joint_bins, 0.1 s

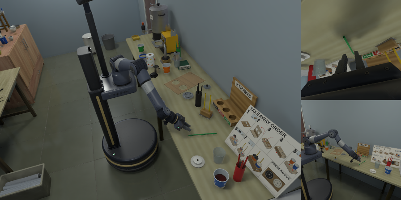R joints 72 76 52 62 42 -102, 395 -609 854, 69 -19 -70, 27 96 0, 24. Torso joints 569. Base. Camera -19 -1521 1938, 15 76 -63, 96 -27 -11

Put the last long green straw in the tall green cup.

128 130 124 123 128 132 55 128 128 128 128
